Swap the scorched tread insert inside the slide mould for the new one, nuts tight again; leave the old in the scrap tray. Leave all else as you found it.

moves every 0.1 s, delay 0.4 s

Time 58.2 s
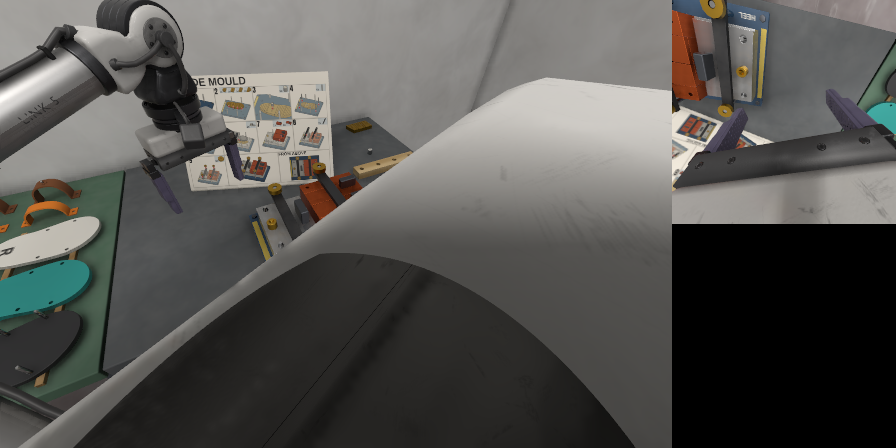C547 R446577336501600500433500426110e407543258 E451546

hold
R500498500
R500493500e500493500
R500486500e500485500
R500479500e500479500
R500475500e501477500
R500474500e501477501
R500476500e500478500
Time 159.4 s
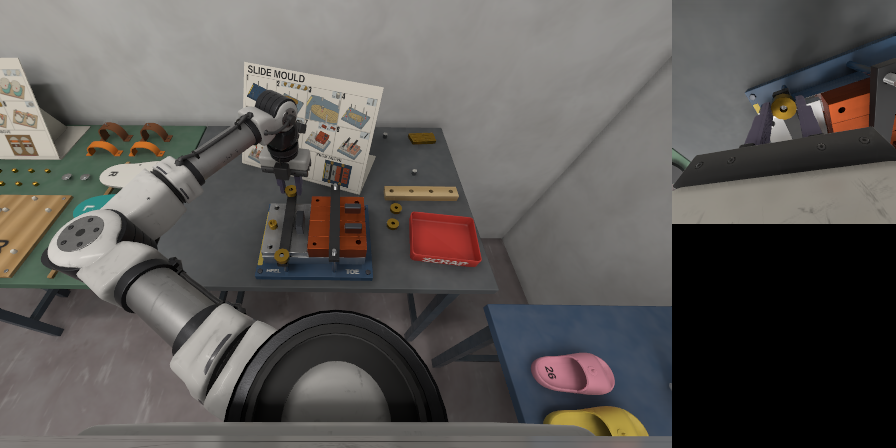C555 R472633365500600500599500483031e423578289 E500554

R500500500500477500500e500499500
R500499500500453500500
R500499500500442500500e500500500
R501499500501441500500
R501499500501441500500e500501500
R501499500501441500500
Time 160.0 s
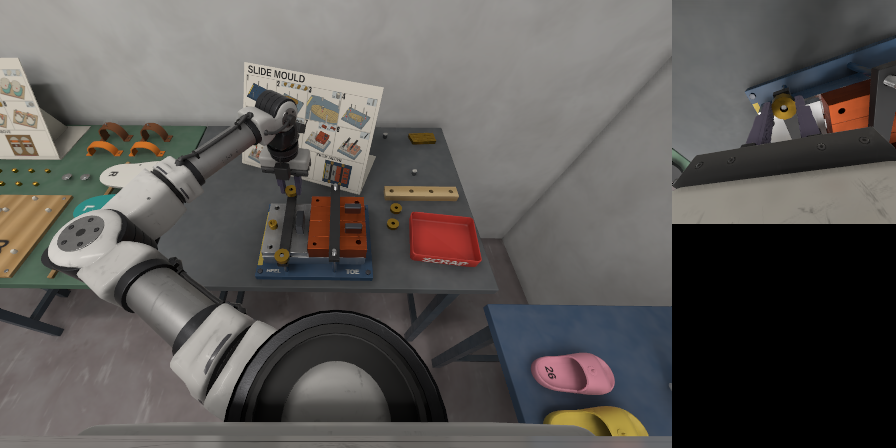C555 R472634365500600500600500505031e423579289 E500554

R500499500501441500500e500500500
R500499500501441500500
R500499500502441500500e499503498
R501499500502441500500
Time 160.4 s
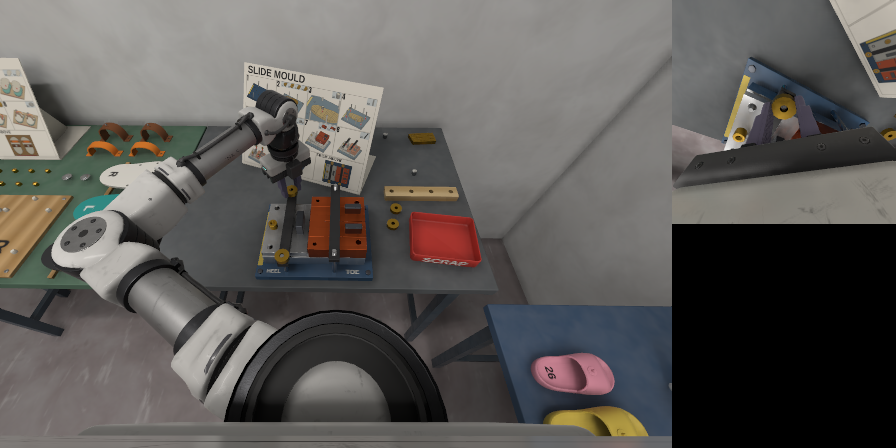C555 R472633365500600500563501578031e423579289 E500554

R501499500502441500500e499503498
R501499500502441500500
R500499500502441500500e499502498
R500499500501442500500
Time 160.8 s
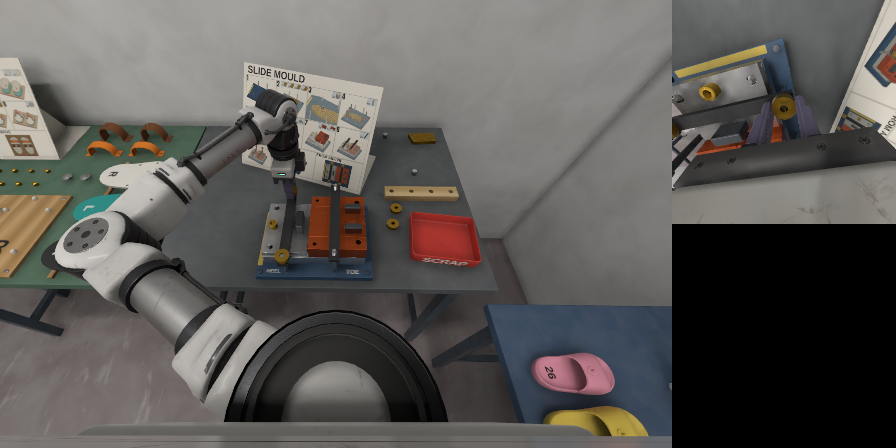C555 R472633365500600499483501599031e423581289 E500554

R500499500501442500500e500501500
R501499500501441500500
R501499500501441500500e500501500
R500499500501441500500
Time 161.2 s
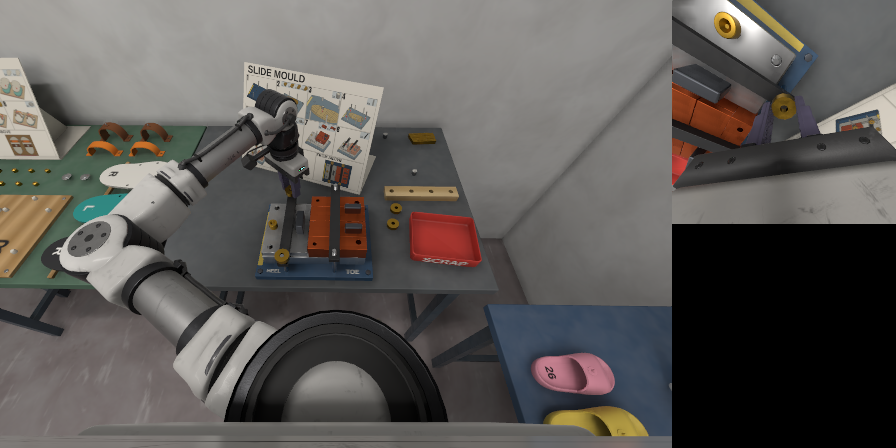C555 R472633365500600499415500553031e423582289 E500554

R500499500501441500500
R500499500501441500500e501506500
R500499500501441501500
R501499500501441501500e500504499
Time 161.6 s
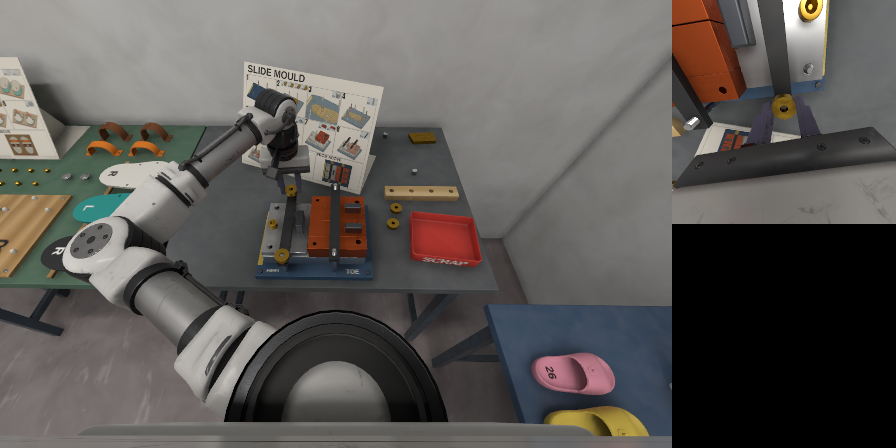C555 R473633365500600499404500472031e424583289 E500554

R500499500501441500500
R500499500501441500500e501503501
R500499500501441500500
R500499500502445500512e500504499
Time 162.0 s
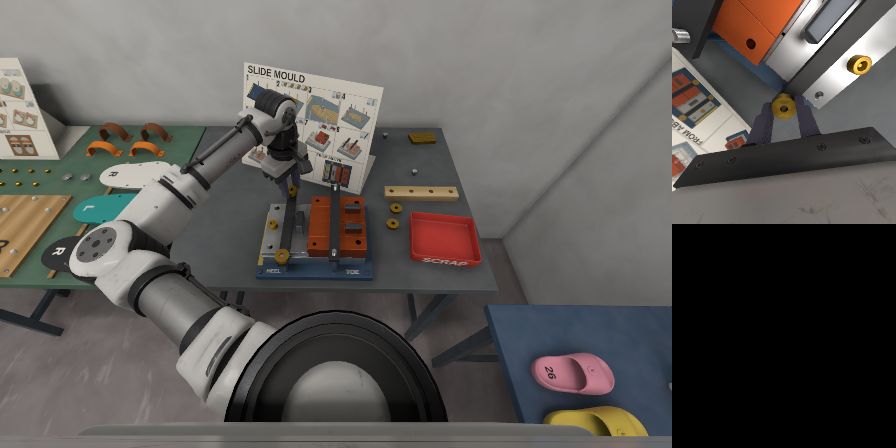C555 R472633365500600499458499409031e424586289 E500554

R500499500501464501500
hold
hold
R500499500501500500500
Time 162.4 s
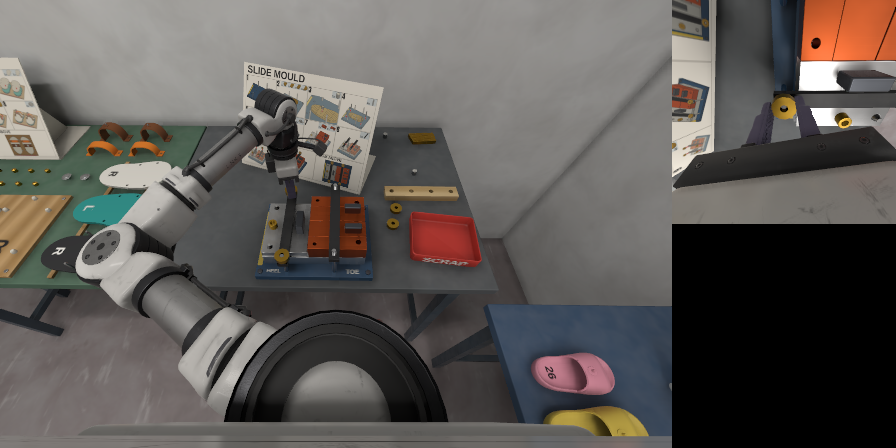C555 R472633365500600499539499408031e424588289 E500554

hold
R500500500500504500500
R500501500500524500500
R500501500500546500500e499494500
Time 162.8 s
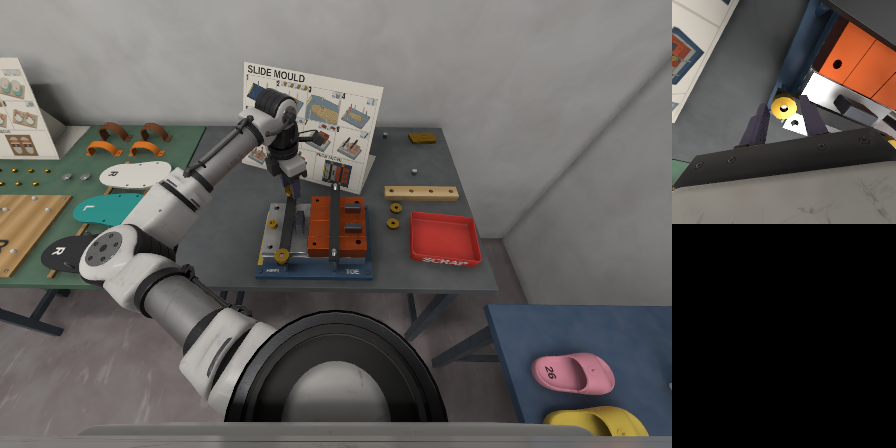C555 R472633365500600500558500419043e424588290 E500554

R500500500499557501500
R500499500499559501500
R500500500499560500500e499493500
R500500500500560500500
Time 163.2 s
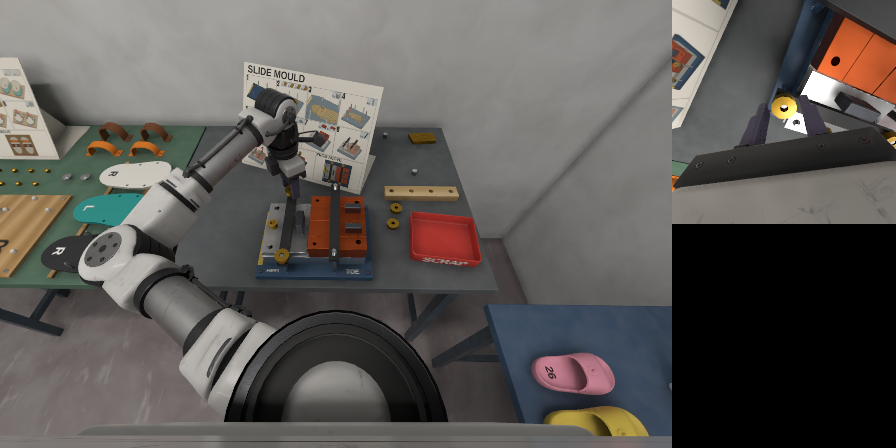C555 R472633365500600500539500408043e424587289 E500554

R500500500500559500500
R501500500499559500500e500495501
R500500500499560500500
R500500500500560500500e499492500
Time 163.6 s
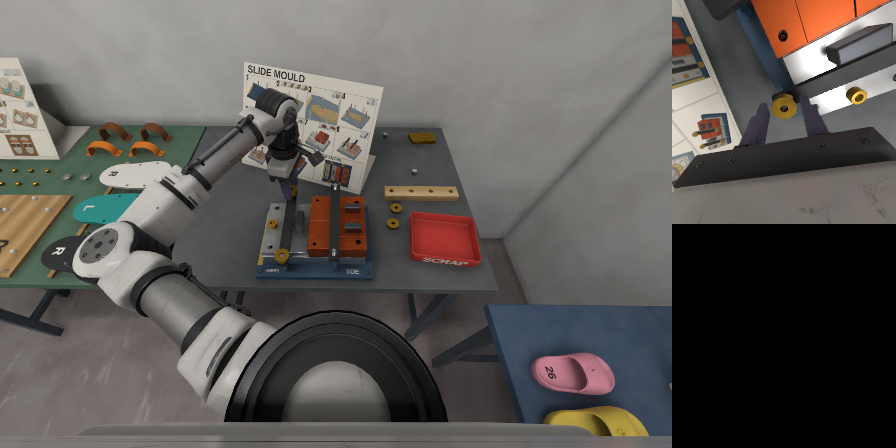C555 R472633365500600500456500410043e424585289 E500554

R499500500500560501500
R499500500500559501500
R500500500499559500500e500498500
R500500500499560500500
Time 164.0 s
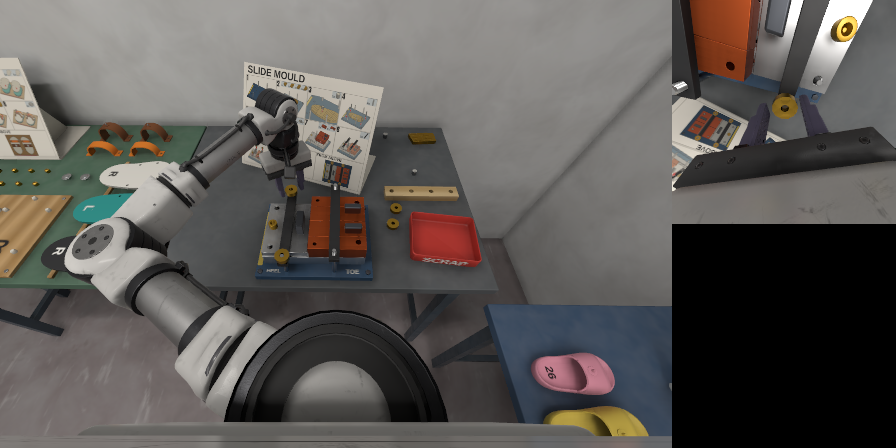C555 R473633365500600500403500474043e423583289 E500554

R500500500499560501500e500493501
R500501500500560501500
R500500500500559500500
R500500500499559500500e500498500
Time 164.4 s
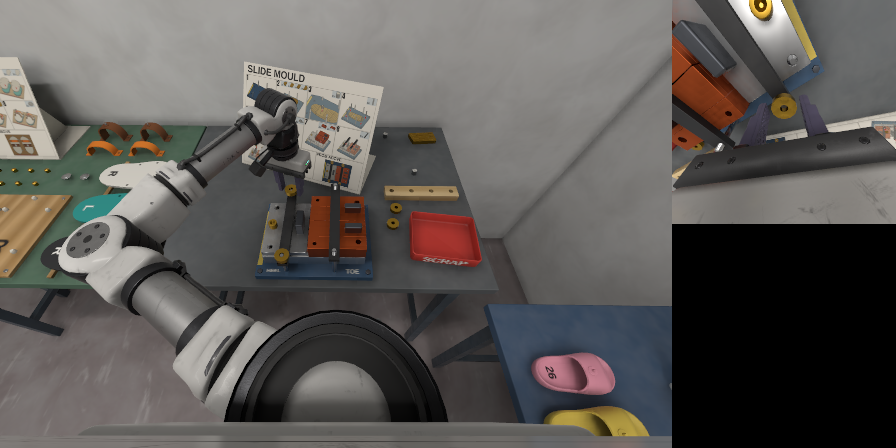C555 R472633365500600500417500556043e423582289 E500554

R500500500499560500500
R500500500500560500500e499494499
R500501500500559500500
R500500500500556501460
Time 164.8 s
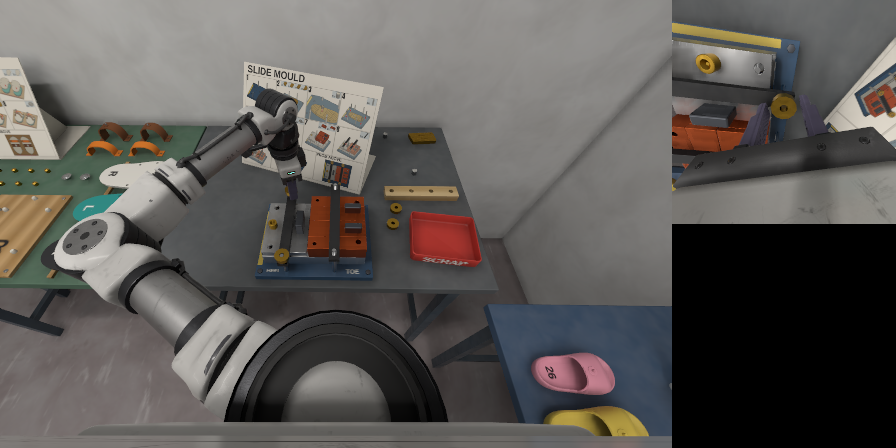C555 R472633365500600500488500599043e423580289 E500554

R500500500500536500460
R500500500500514500460
hold
hold
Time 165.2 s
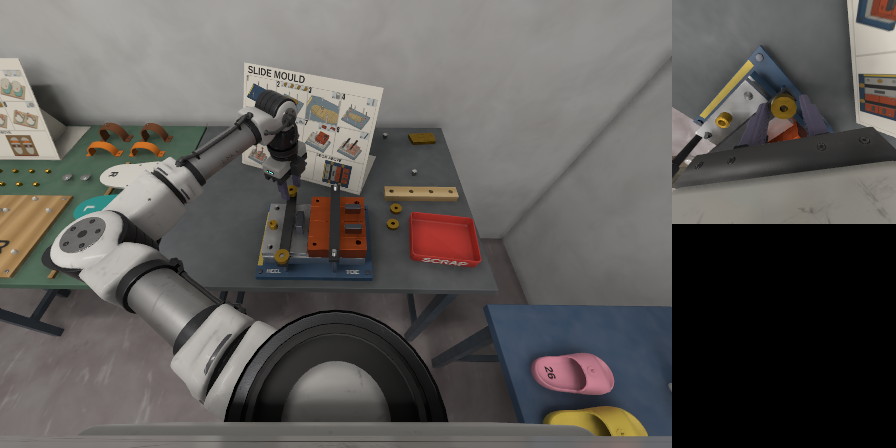C555 R472633365500600500567500574043e423579289 E500554

R500500500500500500469
hold
hold
R500500500500476500500e501497502
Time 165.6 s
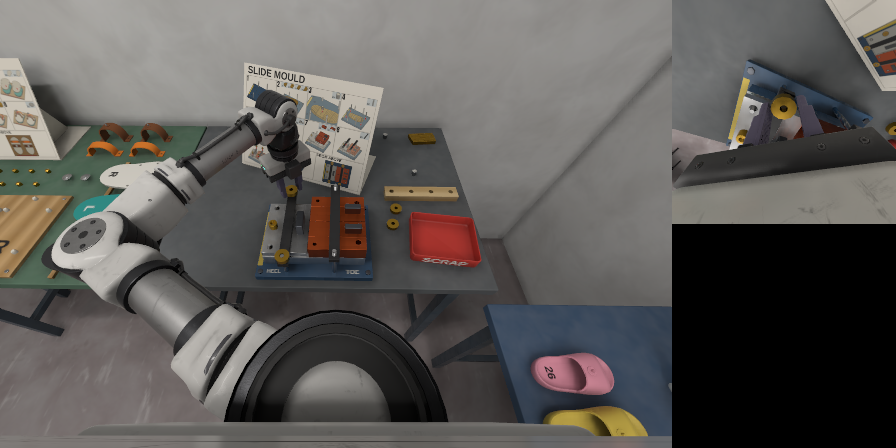C555 R472633365500600500581500558031e423580289 E500554

R500499500500451500500
R500499500501440500500e500501500
R500499500501439500500
R500499500501439500500e500501500
R500498500501439500500
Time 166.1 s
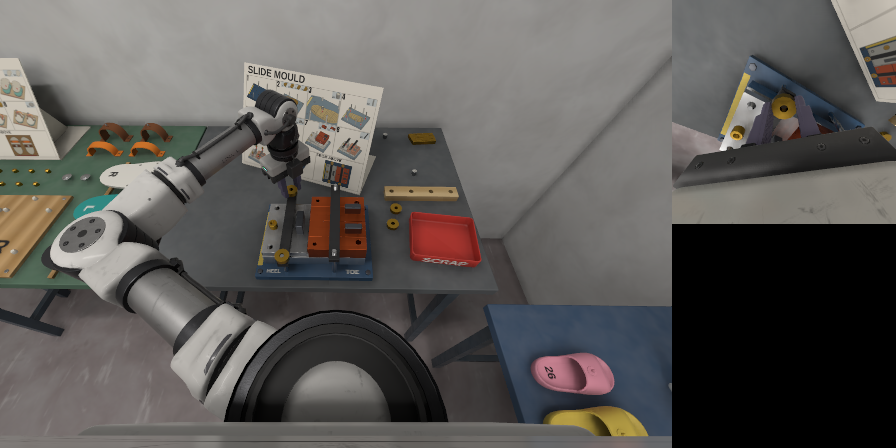C555 R472633365500600500558500581031e423579289 E500554

R500498500501439500500e500500500
R500498500502439500500
R500498500502439500500e499502498
R500498500502439500500
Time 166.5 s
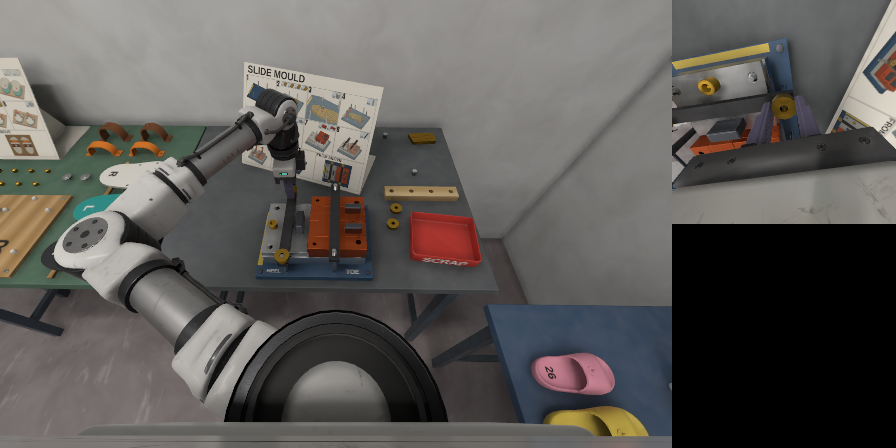C555 R472633365500600499475501597031e423580289 E500554

R500498500501439500500e500501500
R500497500501439500500
R500497500501439500500
R500497500501439500500e501502501
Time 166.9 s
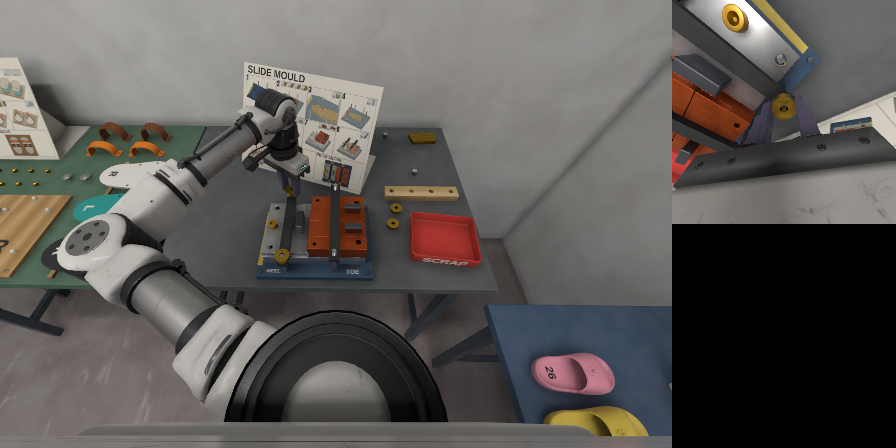C555 R472633365500600499410500543031e423582289 E500554

R501497500501439500500
R500497500501439501500e501502501
R500496500501439501500
R500496500501439500500e500501500
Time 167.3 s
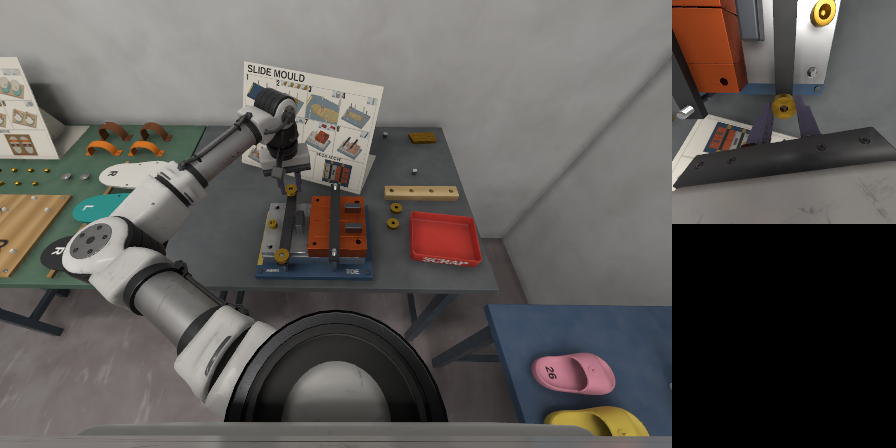C555 R472633365500600499409500458031e424583289 E500554

R501496500501440500500e500501500
R501496500501444500500e501503501
R500500500500463500500e500504499
R500501500500485500500
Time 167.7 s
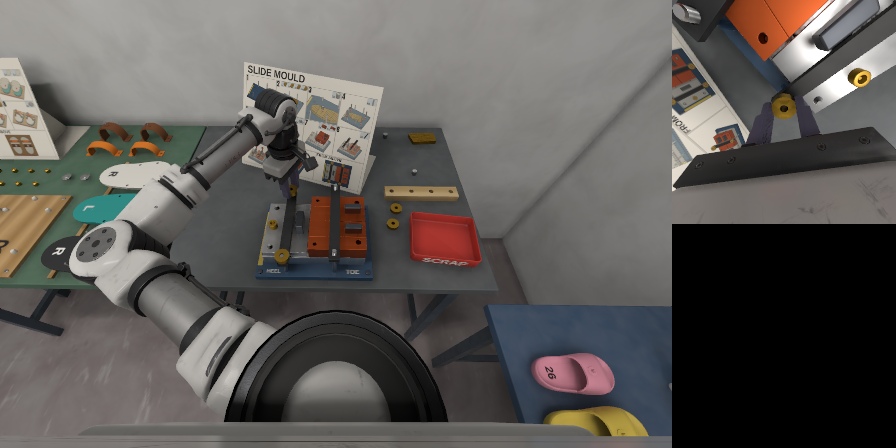C555 R472633365500600499474499403031e424585289 E500554

hold
hold
R500492500
R499484500500501500500
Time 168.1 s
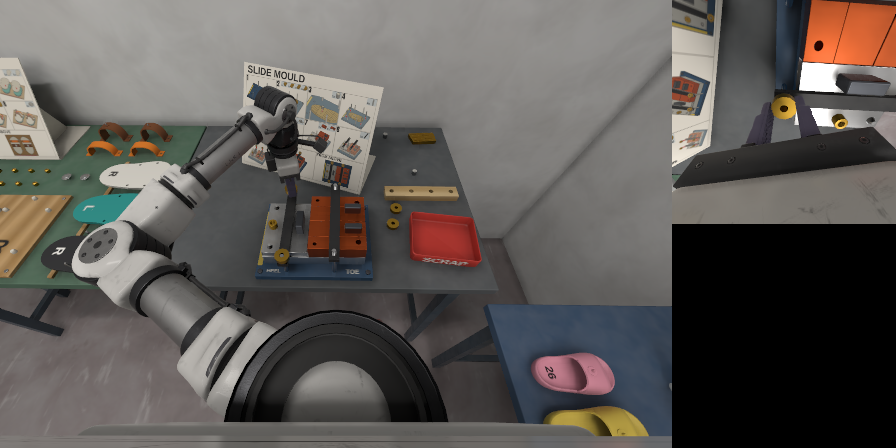C555 R472632365500600500528500404031e424586289 E500554

R496481500500506500500
R492486500500512500500
R483497500500524500500
R474508500499535500500e493500488
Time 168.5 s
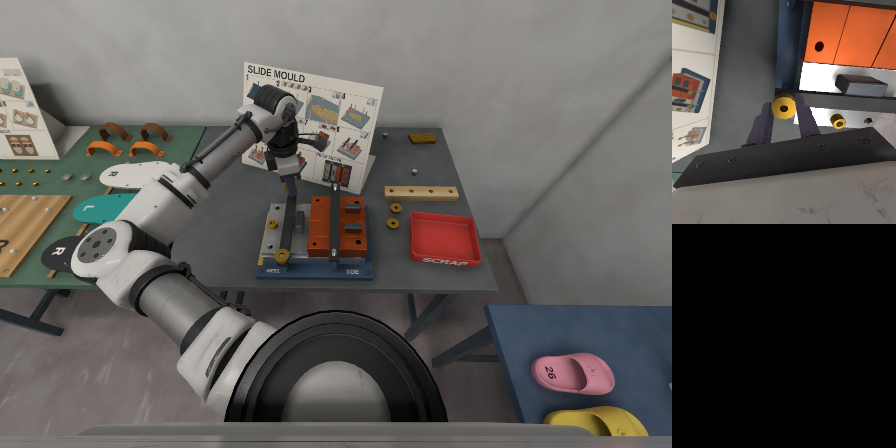C555 R472629365500600500527500404031e424584290 E500554

R466516500499545500500e492500486
R462518501500552501500e492502485
R460519501500555501500e493504486
R460518501500555501500e494504487
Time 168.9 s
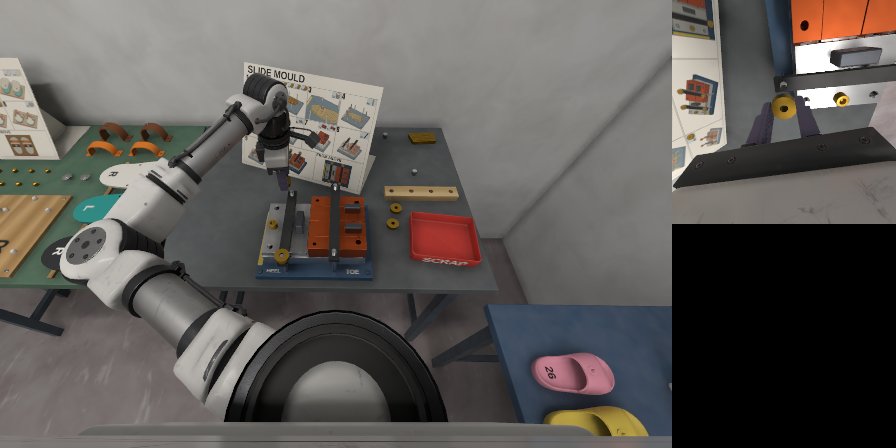C555 R466627365500600500495500400031e422583287 E500554

R461519500499555500500e495502489
R461519500499555500500e495501488
R461519500500555501500e496502491
R461518501500555501500e497502492
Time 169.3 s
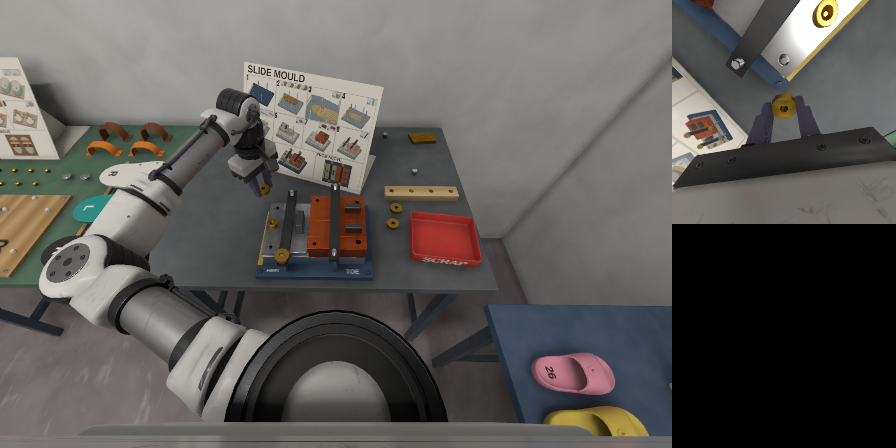C555 R450635366500600500428500431031e419584281 E500554

R463518500500553501500e498503495
R466516501500549500500e499502497
R471514500500541500500e499501498
R477512500500532500500
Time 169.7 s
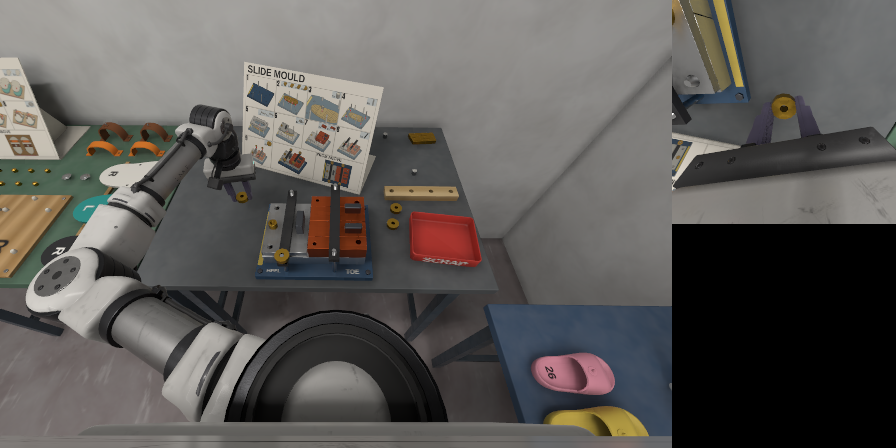C555 R433643367500600500400500502031e417585277 E500554

R485512500500520501500
R493513500500510501500
R498513500
R500510500500501500514
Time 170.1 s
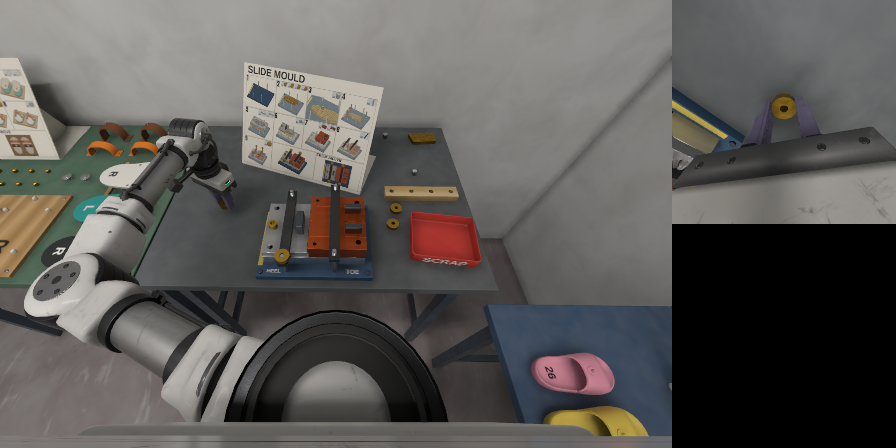C555 R421649367500600500419500558031e417586276 E500554

R500505501
hold
R500500500
hold
